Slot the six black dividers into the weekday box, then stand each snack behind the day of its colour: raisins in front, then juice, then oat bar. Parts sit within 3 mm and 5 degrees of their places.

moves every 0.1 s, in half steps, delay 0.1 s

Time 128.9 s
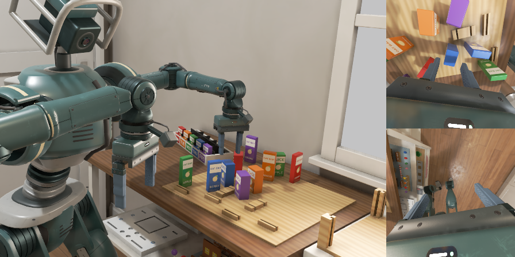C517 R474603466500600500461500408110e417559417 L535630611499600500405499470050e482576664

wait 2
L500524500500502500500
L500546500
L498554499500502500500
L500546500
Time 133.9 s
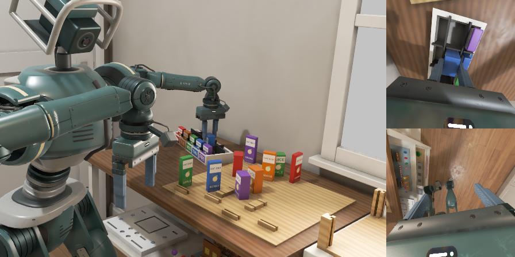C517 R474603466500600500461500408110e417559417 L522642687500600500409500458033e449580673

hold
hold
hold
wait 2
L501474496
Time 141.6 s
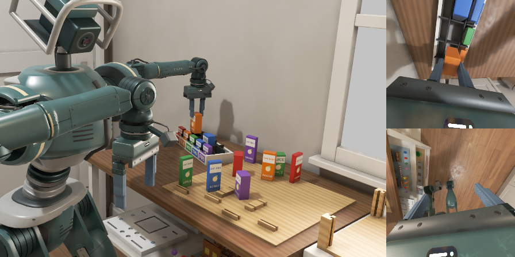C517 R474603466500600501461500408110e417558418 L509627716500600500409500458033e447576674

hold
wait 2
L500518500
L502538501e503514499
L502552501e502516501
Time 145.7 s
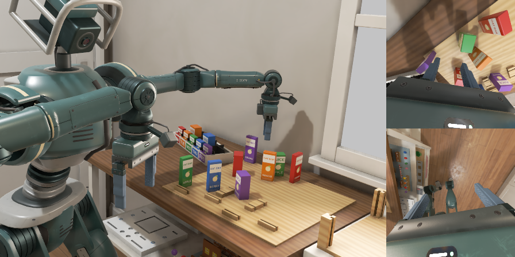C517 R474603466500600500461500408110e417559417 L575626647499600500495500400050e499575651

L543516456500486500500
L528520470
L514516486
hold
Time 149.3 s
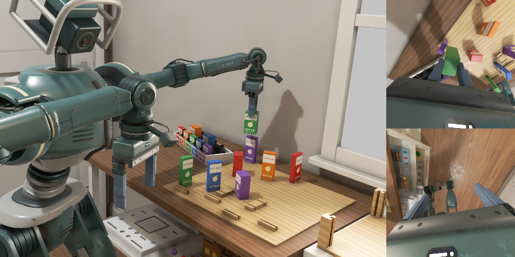C517 R474603466500600501461500408110e417559417 L556607664500600500459500409033e483574663

L429482566500540500500
L429480566500538500500
L428480565499538502500e451516518
L430484564499538502500
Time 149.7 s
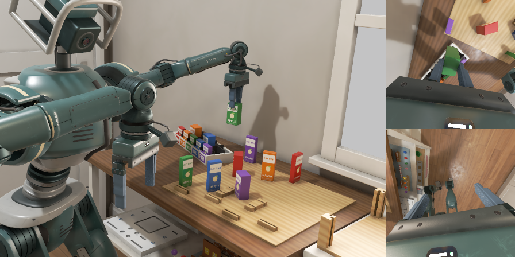C517 R474603466500600501461500408110e417559417 L541603678500600500435500424033e471576669

L433488561500540500500
L437496558500540500500e450498516
L443508552500538500500e446492514
Re500498500 L451520546500536500500e447484511
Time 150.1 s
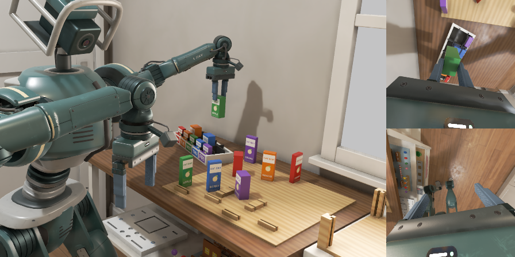C517 R474603466500600500461500408110e417559417 L527602691500600500416500446033e460577672

L455542543502524501500e442480509
Re499496502 L458562540e442472507
L468576529e456476503
L481582518
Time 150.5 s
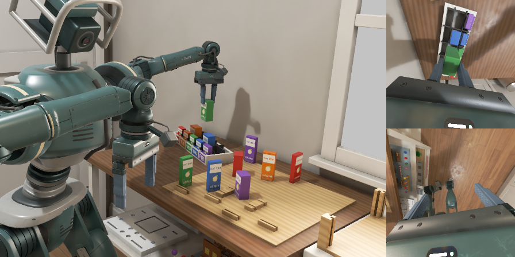C517 R474603466500600501461500408110e417559418 L517612700500600500409500458033e448572673

L493572508
L497556501
L500530500
L500508500
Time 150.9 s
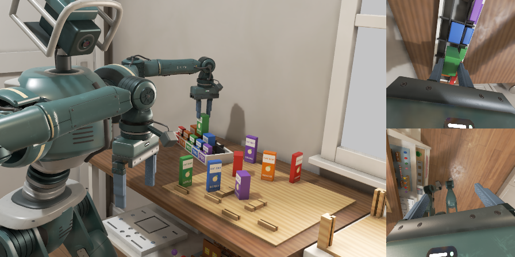C517 R474603466500600500461500408110e417559418 L516626702500600500409500458033e446573673

hold
hold
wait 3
L500518500
L500540500
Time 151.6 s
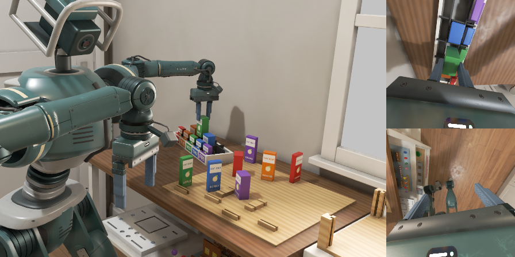C517 R474603466500600500461500408110e417559418 L516627702500600500409500458033e446573673

L500554500
L501556498
L500544500
L500530500
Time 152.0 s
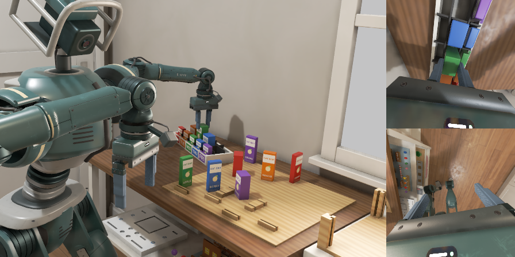C517 R474603466500600500461500408110e417559418 L516638702500600500409500458033e447574673

L498514499
L498504499
hold
hold
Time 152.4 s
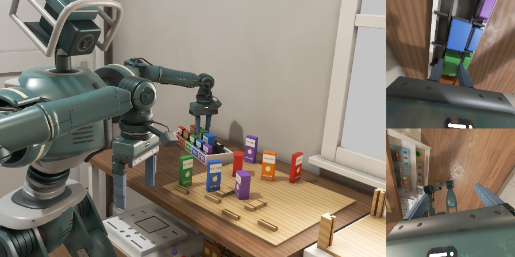C517 R474603466500600500461500408110e417559418 L516641702500600500409500458033e447574673

L500498500500500500511
hold
L500500500
hold
hold
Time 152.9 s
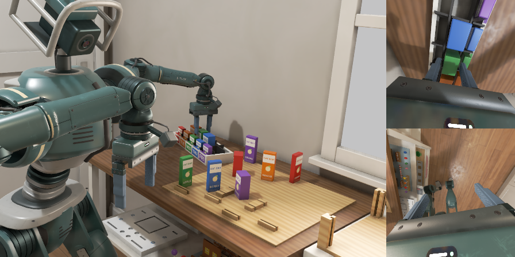C517 R474603466500600501461500408110e417559418 L516641702500600500409500458044e447574673

hold
L500474500
L502448494500500500506e494496500
L508444467e487500500
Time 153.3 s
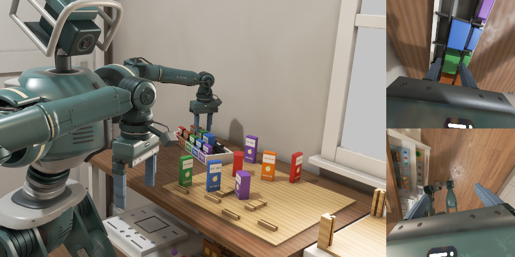C517 R474603466500600500461500408110e417559418 L516636701500600500409500458047e447573673

L516456438500502500500
L522476415500504500500
L525492401500504500500
L529500396500506500500
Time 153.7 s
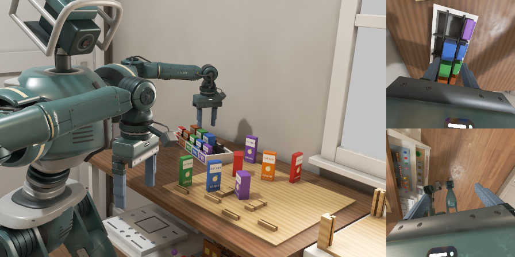C517 R474603466500600500461500408110e417559418 L520630684500600501408500460050e446572673

L529500396497506501500
L529500396497506501500e530506498
L527500395500506500500e535510498
L527500395500506500500e542510496
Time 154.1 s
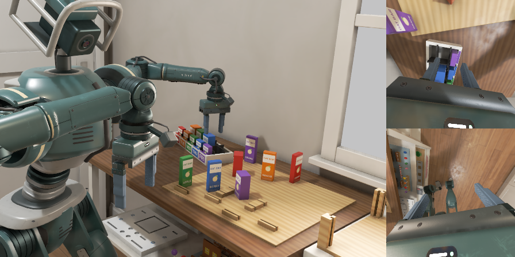C517 R474603466500600500461500408110e417559418 L526630662500600501407500464050e452573673

L530500394
L529500396498504499500
L529500396498506499500
L527500395500506500500
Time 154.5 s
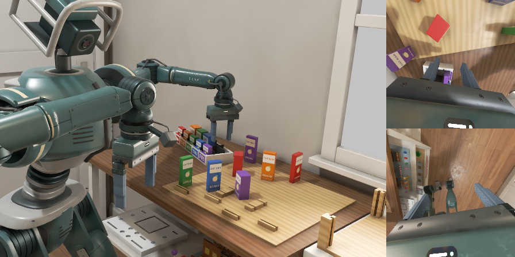C517 R474603466500600500461500408110e417559418 L532630639500600500406500467050e464575671

L527500395500506500500
L529500396498506499500
L529500396498506499500
L527500395500506500500
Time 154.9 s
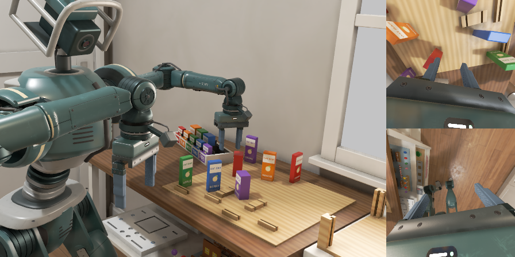C517 R474603466500600500461500408110e417559418 L538630617500600500404500472050e481577665

L527500395499506502500
L527500397e577508445
L526500403500504500500e570504442
L522498421
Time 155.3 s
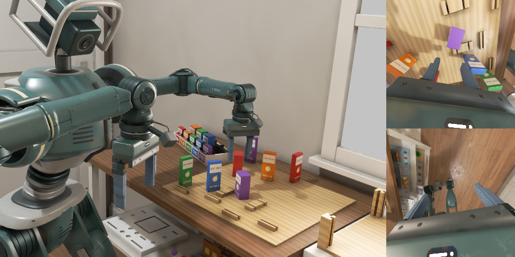C517 R474603466500600500461500408110e417559418 L544630595499600500403499475050e497579653

L514500443
L508500473
L503500492
hold
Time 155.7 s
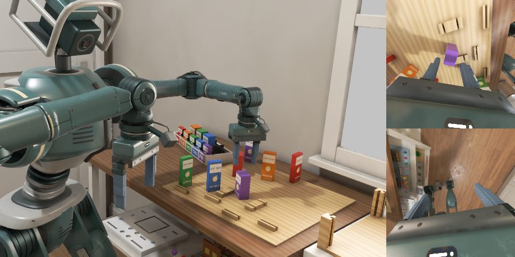C517 R474603466500600500461500408110e417559418 L546630588499600500403499475050e502580647

hold
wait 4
L500524500
L500548500500498500500
L500554500
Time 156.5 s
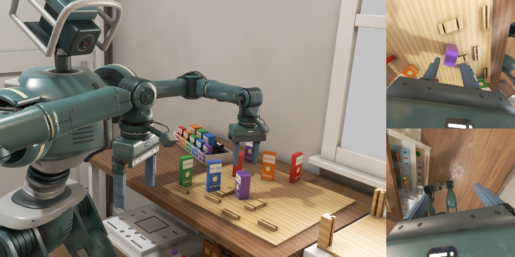C517 R474603466500600501461500408110e417559418 L546633587499600500403499475050e502581648

L500546500
L500528500
L500510500
hold
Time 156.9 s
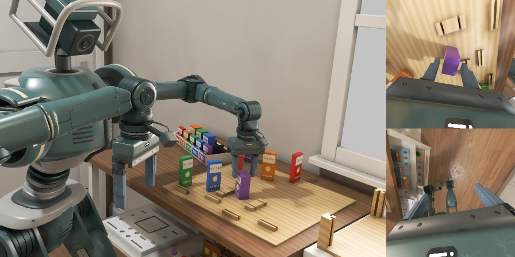C517 R474603466500600501461500408110e417559418 L546641588499600500403499475050e502583648

L500500500500500500482
L500500500
hold
hold
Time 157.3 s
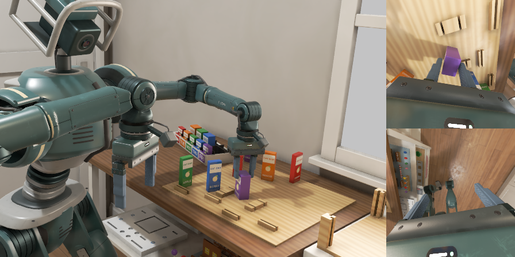C517 R474603466500600501461500408110e417559418 L546641587499600500403499475034e502583648

hold
hold
L499474502
L499448508
L498428518
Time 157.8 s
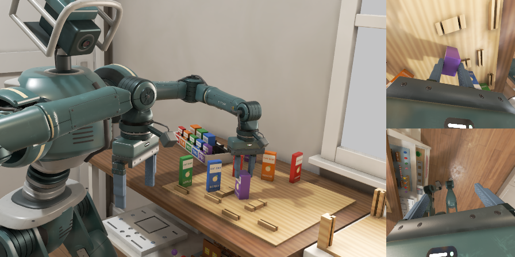C517 R474603466500600500461500408110e417559418 L546638588499600500403499475034e501582648

L493424531
L490428552500498500500
L486440569500496500500
L482454585500494500500
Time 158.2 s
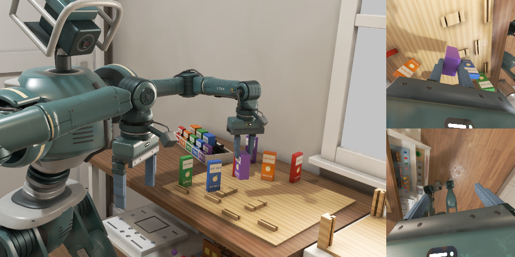C517 R474603466500600501461500408110e417559418 L544623596499600500404499474033e495578654

L481466595500494500497
L479480601500494500496
L480488603500492500508
L480490603502492501500
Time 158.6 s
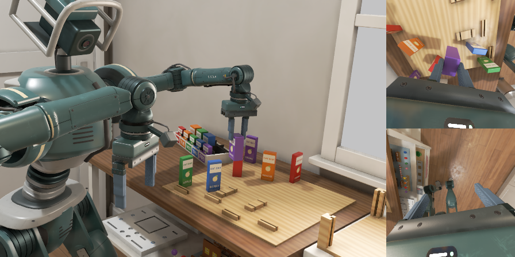C517 R474603466500600501461500408110e417559418 L540617614500600500405500470033e485577662

L480490603502494501500
L480492603500494500500
L479492605500494500500e442502524
L480494603500492500500
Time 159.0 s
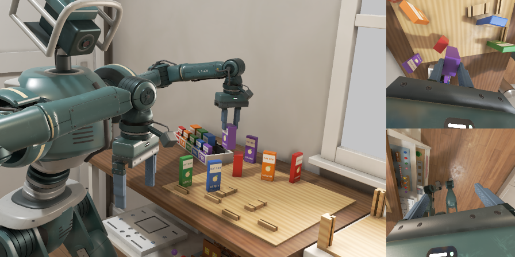C517 R474603466500600501461500408110e417559418 L536615636500600500406500465033e471575669

L480496603500492500500
L478504603502492501500
L479516599502492501500
L483534583e466502507
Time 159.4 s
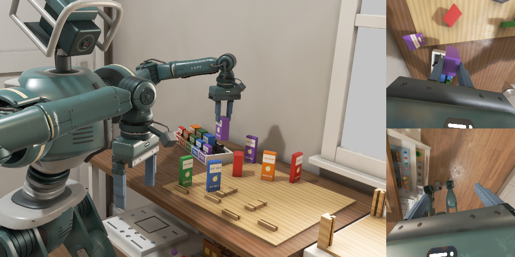C517 R474603466500600501461500408110e417559418 L531615661499600500409499459033e458575672

L487548565e477506504
L494550540
L498544518
L498526506
